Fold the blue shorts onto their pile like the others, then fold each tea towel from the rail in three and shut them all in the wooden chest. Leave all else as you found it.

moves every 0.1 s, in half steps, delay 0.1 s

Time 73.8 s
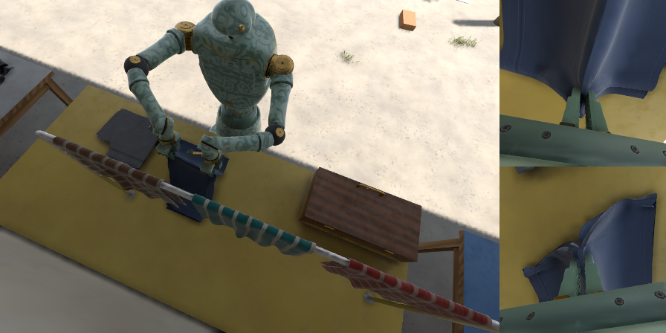C566 R426743365495599487537513592008e396680435 L473743346495599487537514592010e541707379

R500496500498500501500 L500496500
R500488500496500502500 L500488500498500501500
R500478500495500502500 L500478500495500502500
R500464500493500503500 L500464500491500504500
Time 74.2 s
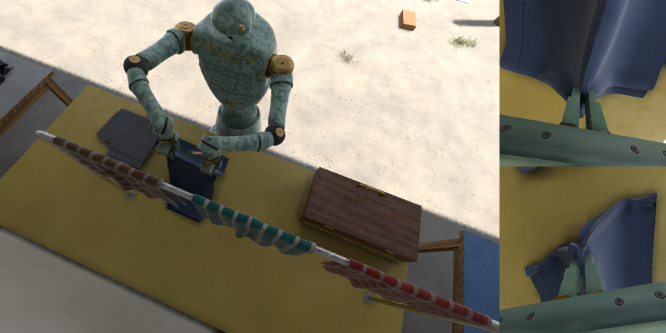C566 R426742365495599486537515592008e396679436 L473742346495599487537514592010e541706378

R499452498491500504500 L499452498489500505500
R498440496487500506500 L498440496489500505500
R498434495485500506500 L497434493487500506500
R497432493485500506500 L499432492485498505500
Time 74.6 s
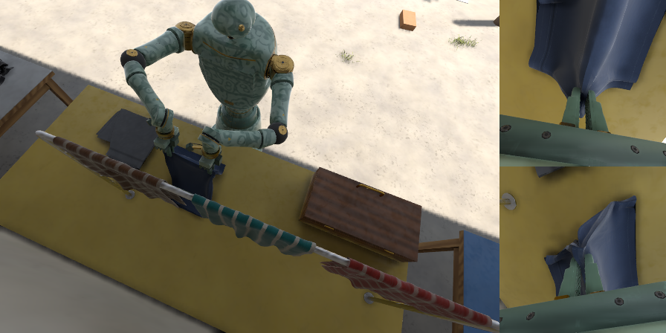C566 R426731364491597478536523590008e395674437 L473731345491597479537523590010e543702377

R497432493485500506500 L499432492485500505500e501474497
R496432491485500506500 L496430491485500506500
R496432491485500506500e500472511 L493432490485500506500
R494432487485500506500e501478508 L494432487483500505500
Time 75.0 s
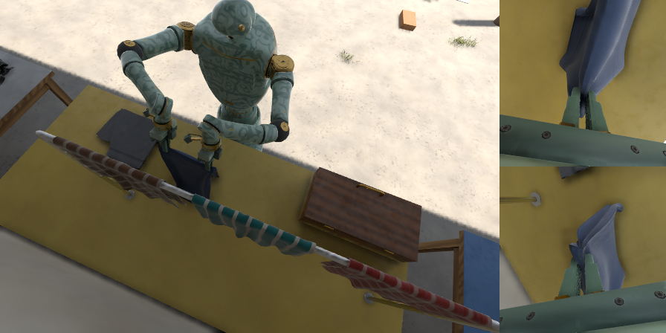C566 R425717362487594469535534587008e394666440 L472717343487594469535534587010e543696377

R494434485485500506500e504476509 L494432485483500505500
R493434479485500506500 L494434481485500506500
R492434477484500507500 L492434477485500506500
R493440479485500505500 L490440478485500506500
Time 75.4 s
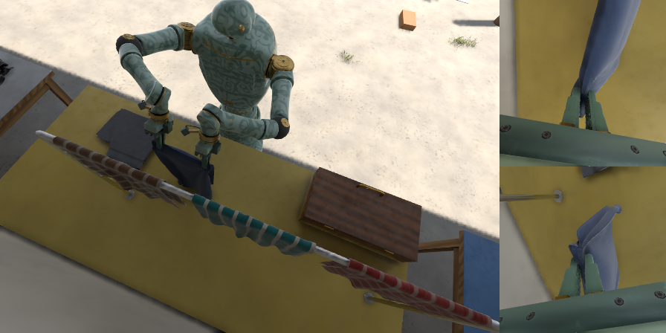C566 R423704358483590459533544583008e395661442 L471704339483590459534545583010e542689377

R492446482486500504500 L492448482487500506500
R494460485491500504500 L494460485491500504500
R495472489493500503500 L496472491493500503500
R498484496 L498484495
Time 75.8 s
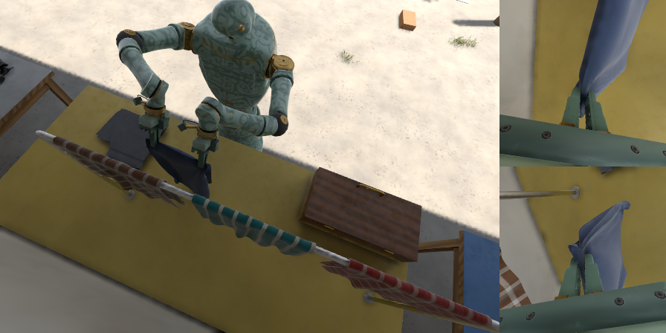C566 R422694354481586452532552579008e397657442 L469694335480586452532552579010e540685377

L500492500
R501498502
hold
hold
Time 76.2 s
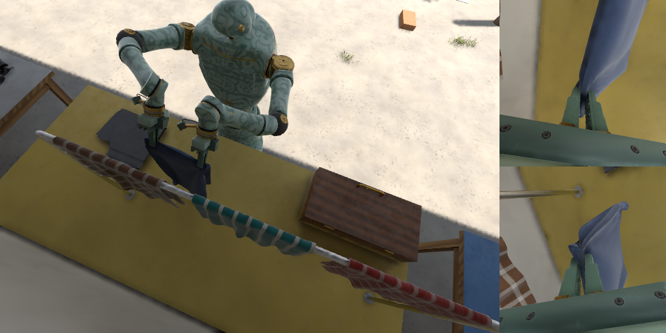C566 R422693354480585451532553579008e397657443 L469693335480585451532553579010e539684377

hold
hold
hold
hold
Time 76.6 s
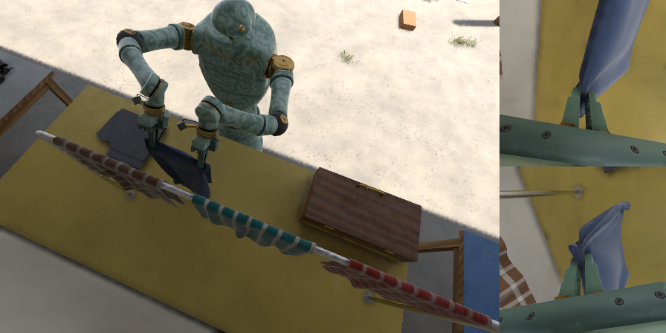C566 R422693354480585451532553579008e397657443 L469693335480585451532553579010e539684377

hold
hold
hold
hold
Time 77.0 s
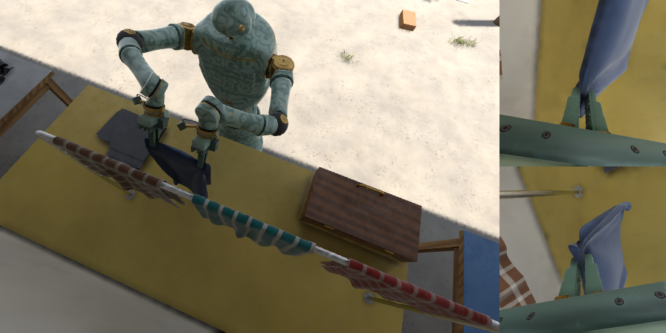C566 R422693354480585451532553579008e397657443 L469693335480585451532553579010e539684377

hold
hold
hold
hold
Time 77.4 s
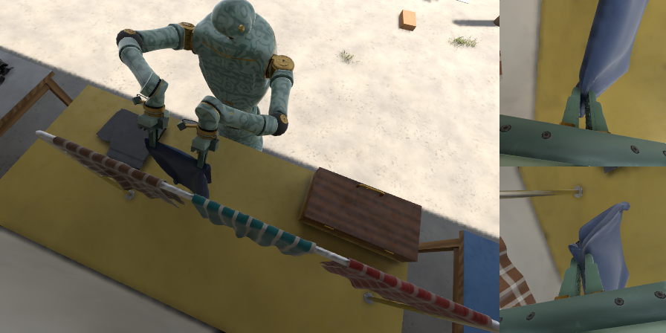C566 R422693354480585451532553579008e397657443 L469693335480585451532553579010e539684377

hold
hold
hold
hold
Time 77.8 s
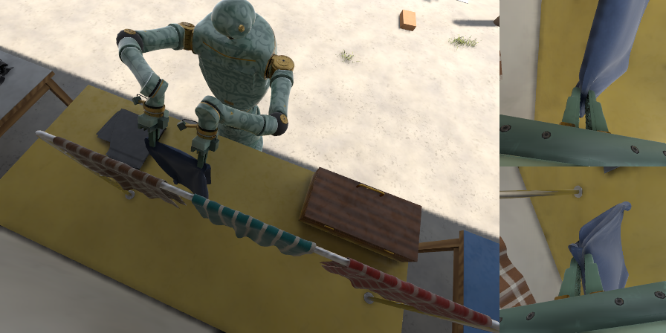C566 R422693354480585451532553579008e397657443 L469693335480585451532553579010e539684377

hold
hold
hold
hold
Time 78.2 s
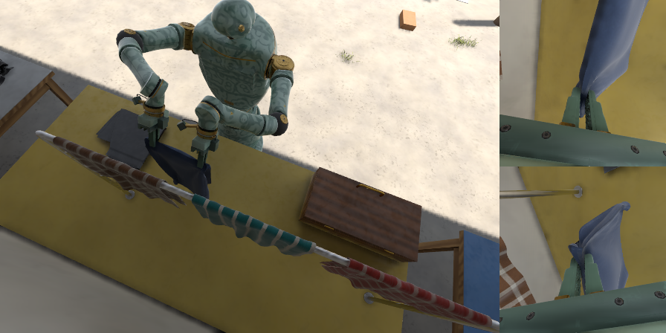C566 R422693354480585451532553579008e397657443 L469693335480585451532553579010e539684377

hold
hold
hold
hold
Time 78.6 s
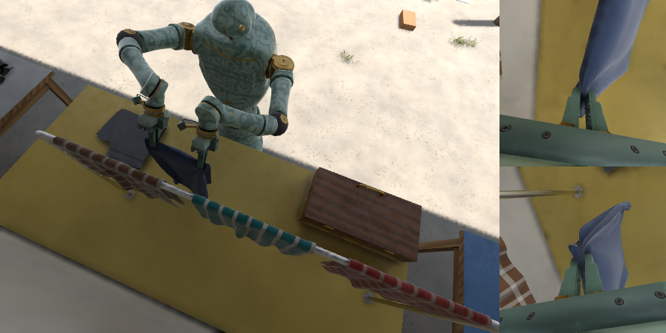C566 R422693354480585451532553579008e397657443 L469693335480585451532553579010e539684377

hold
hold
hold
hold
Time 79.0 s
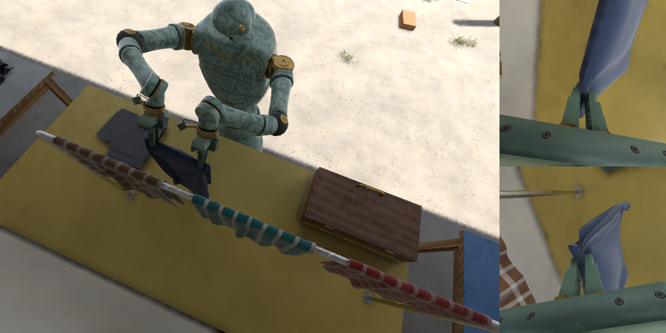C566 R422693354480585451532553579008e397657443 L469693335480585451532553579010e539684377

hold
hold
hold
hold
